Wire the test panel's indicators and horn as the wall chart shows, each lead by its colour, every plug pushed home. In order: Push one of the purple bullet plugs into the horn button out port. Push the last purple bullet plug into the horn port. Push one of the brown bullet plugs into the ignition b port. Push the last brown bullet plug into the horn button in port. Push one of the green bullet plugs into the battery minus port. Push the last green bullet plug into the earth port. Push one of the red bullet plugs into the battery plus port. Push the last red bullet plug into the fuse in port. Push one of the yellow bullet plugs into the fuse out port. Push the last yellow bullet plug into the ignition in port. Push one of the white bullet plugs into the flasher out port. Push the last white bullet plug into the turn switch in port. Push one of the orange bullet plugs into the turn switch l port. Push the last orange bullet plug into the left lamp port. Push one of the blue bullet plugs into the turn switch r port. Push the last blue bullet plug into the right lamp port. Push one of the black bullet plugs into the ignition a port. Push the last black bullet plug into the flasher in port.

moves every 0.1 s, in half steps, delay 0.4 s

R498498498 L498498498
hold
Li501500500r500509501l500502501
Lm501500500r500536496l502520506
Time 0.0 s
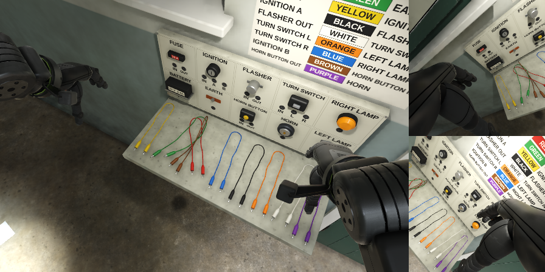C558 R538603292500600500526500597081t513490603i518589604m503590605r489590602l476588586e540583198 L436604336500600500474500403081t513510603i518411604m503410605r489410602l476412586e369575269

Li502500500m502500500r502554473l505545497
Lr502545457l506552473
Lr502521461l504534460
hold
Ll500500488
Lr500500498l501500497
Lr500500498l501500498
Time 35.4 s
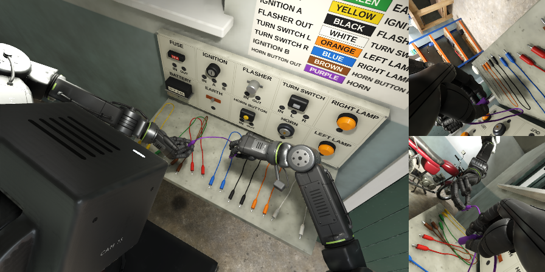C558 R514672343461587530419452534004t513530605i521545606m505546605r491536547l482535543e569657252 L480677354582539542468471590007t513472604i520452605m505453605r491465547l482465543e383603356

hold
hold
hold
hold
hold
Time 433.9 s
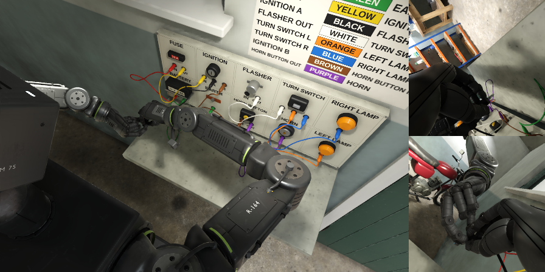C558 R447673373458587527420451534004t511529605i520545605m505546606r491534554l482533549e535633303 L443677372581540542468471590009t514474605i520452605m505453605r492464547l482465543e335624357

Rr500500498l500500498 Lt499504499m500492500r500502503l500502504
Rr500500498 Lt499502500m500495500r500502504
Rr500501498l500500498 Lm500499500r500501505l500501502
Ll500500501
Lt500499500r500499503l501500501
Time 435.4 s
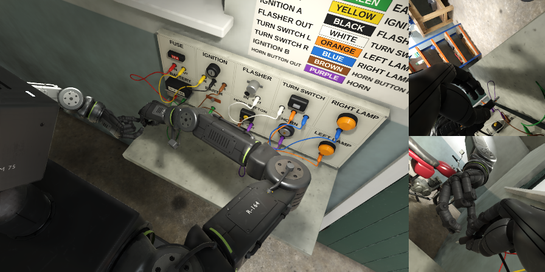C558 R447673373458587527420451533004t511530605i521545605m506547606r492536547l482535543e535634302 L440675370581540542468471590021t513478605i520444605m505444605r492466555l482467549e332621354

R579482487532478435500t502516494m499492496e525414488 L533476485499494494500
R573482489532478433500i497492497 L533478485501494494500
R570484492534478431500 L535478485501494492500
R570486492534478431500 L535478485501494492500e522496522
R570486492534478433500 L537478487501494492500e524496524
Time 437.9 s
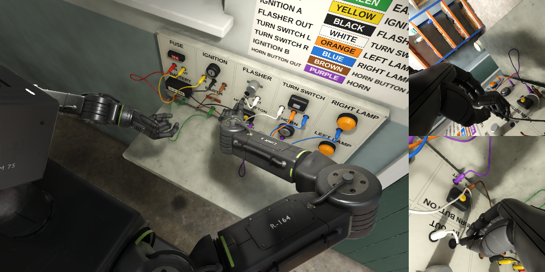C558 R521662380532497595472595512003t511530605i520545606m505547606r492536547l482535542e551607284 L470656361579524556449475583021t513478605i520444605m505444605r492466555l482467550e351636366

R507498507489496507500
R507496509
R505498508
R505498508
R507498507
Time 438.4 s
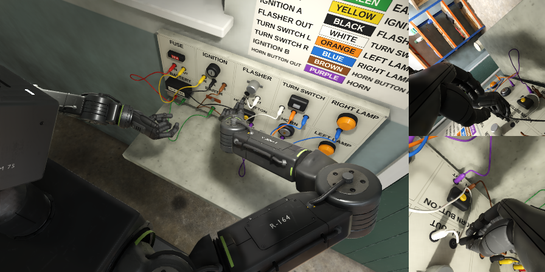C558 R521662380532499595471595511003t511530605i521545606m505547606r492536547l482535542e551607284 L470656360579524556449475583021t513478605i520444605m505444605r492466555l482467550e351636366

R507498509
R507498509
R505498508
Rt502513496i498493498m499493497
Rt503515495i498493497m499492496
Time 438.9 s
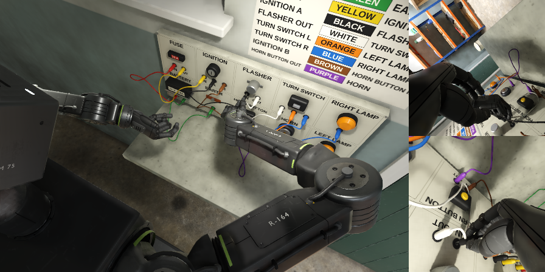C558 R523662383531503595469595507003t511530605i521545606m505547606r492536547l482535542e551604285 L470656361579524556449475583021t513478605i520444605m505444605r492466555l482467550e351636366

Rt503516495i497492497
hold
hold
R503498506t504520492i497489496m500490495
R507498509t504522491i497488495m500489494
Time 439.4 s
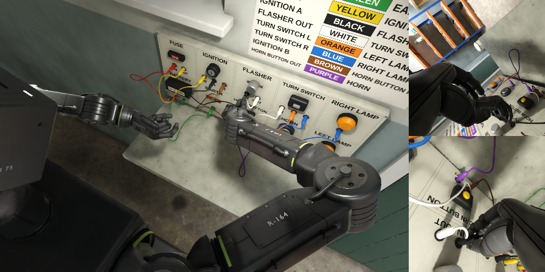C558 R523662384531503595469595507003t511531605i521544606m505547606r492536547l482535542e550604286 L470656360579524556449475583021t513478605i520444605m505444605r492466555l482467550e351636366

R509498511
R509498511
R509496513
R510498517
R510498519
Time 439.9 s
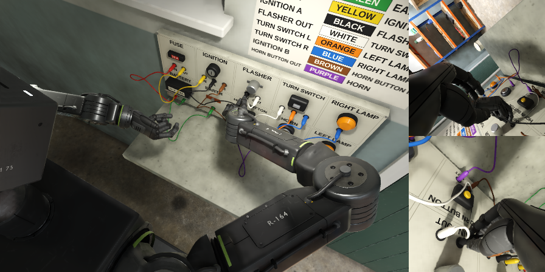C558 R524662384531503595468595507002t511531605i520545606m505547606r492536547l482535542e550604286 L470656360579524556449475583021t513478605i520444605m505444605r492466555l482467550e351636366

R512498521 L502500502
hold
hold
hold
hold
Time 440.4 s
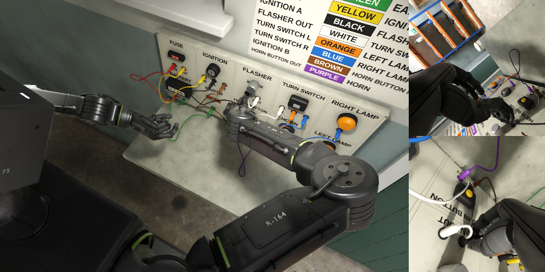C558 R524662385530503595468595507002t510531605i520544606m505547606r492536547l482535542e550603287 L470656360579524556449475583021t513478605i520444605m505444605r492466555l482467550e351636366

R504498504
R500498498t505514494i499494497m500493496r500499501l500500501
R500498496t504501498i500505499m500502498r500499503l500499502
Rt503492500i501512500m500508499r500497506l501497505
R497498494t503491500i501512500m500508500r500499507l501498506
R495498486t502490501i499511500m500508501r500499506
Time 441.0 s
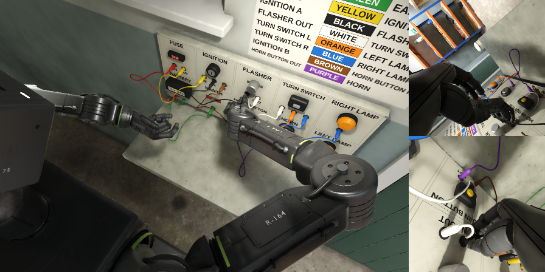C558 R525662386530503595468595507002t509532604i520544606m505548606r492536547l482535542e550603287 L470656360579524556449475583021t513478605i520444605m505444605r492466555l482467550e351636366

R487498467t501496501i499503500m500503501r499501504
R481498447498500502500t500499500r500500502l500500501
R475496428494506519500m500499500l500500501
R473494420487514537500
R476492430481522554500r500500499
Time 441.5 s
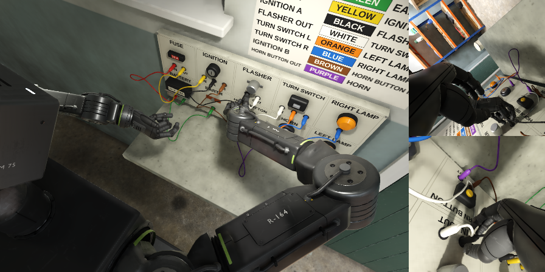C558 R524662385531503595469595507023t513522604i520557605m505557605r492534555l482533549e550603287 L470656361579524556449475583021t513478605i520444605m505444605r492466555l482467550e351636366

R481492444476526562500
R484494457474526567500
R487494463474526569500
R489492465474528569500
R491492465474528569500e505476467
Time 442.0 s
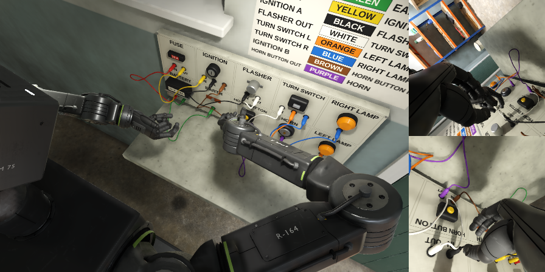C558 R520662371536518592450586503022t513522604i520557605m505556605r492534556l482533550e554603278 L470656360579524556449475583021t513478605i520444605m505444605r492466555l482467550e351636366

R491492467474528569500e503480472
R493492467476528568500e507496465
R493492467476528570500
R495492466476528570500
R495494464474526569500
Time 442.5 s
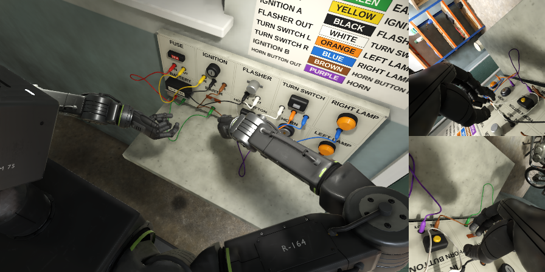C558 R517662362536552578415553503022t513522604i520556605m505556605r492534555l482533550e555598270 L470656360579524556449475583021t513478605i520444605m505444605r492466555l482467550e351636366

R497496464474526569500
R497496464474526569500
R497498464476528568500
R497496462476528568500
R494498458476526566500
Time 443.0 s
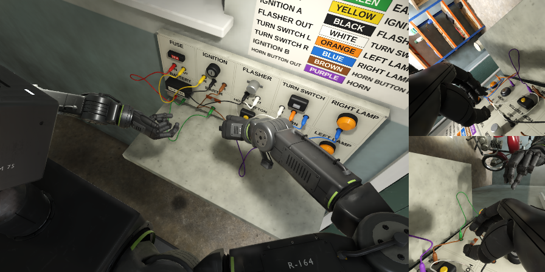C558 R516661356519577561402513515022t513522604i520556605m505556605r492534555l482533550e557601262 L470656360579524556449475583021t513478605i520444605m505444605r492466555l482467550e351636366

R496498454478524562500
R493500450481522556500
R493500450486516541500
R492500457490510525500
R493500470495504512500
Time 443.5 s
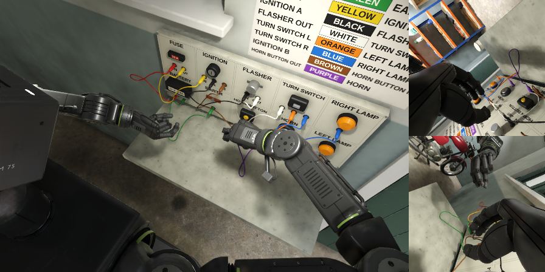C558 R514661346485589544414466538022t513522604i520556605m505556605r492534555l482533550e558610252 L470656360579524556449475583021t513478605i520444605m505444605r492466555l482467550e351636366

hold
R497500494
hold
hold
hold
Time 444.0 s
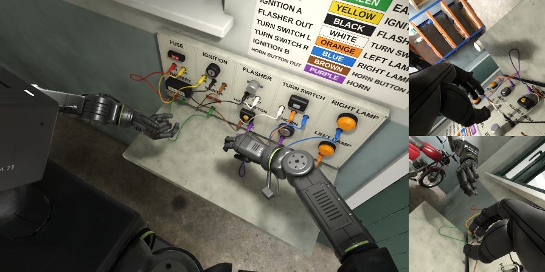C558 R513661338468586539428451549022t513522604i520556605m505556605r492534555l482533550e557614242 L470656360579524556449475583021t513478605i520444605m505444605r492466555l482467550e351636366

hold
hold
R496498498
hold
hold
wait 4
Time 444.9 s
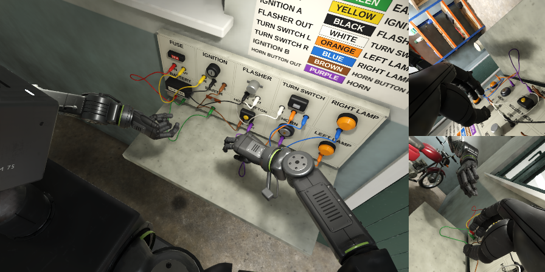C558 R512661337467586538428451549022t513522604i520556605m505556605r492534555l482533550e557615241 L470656360579524556449475583021t513478605i520444605m505444605r492466555l482467550e351636366

hold
hold
hold
hold
hold
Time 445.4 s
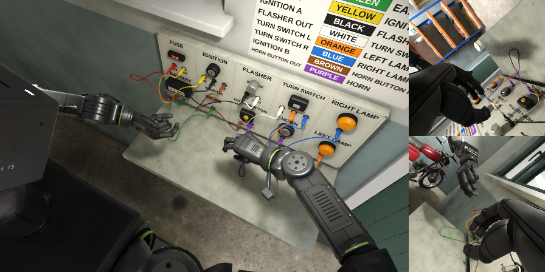C558 R512661337467586538428451549022t513522604i520556605m505556605r492534555l482533550e557615241 L470656360579524556449475583021t513478605i520444605m505444605r492466555l482467550e351636366

hold
hold
hold
hold
hold
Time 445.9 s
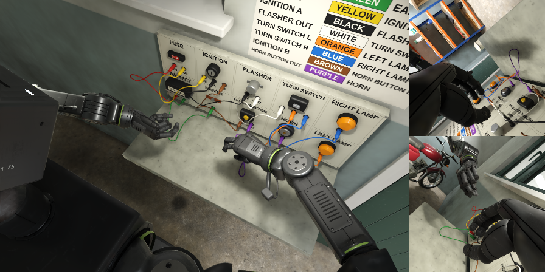C558 R512661337467586538428451549022t513522604i520556605m505556605r492534555l482533550e557615241 L470656360579524556449475583021t513478605i520444605m505444605r492466555l482467550e351636366

done
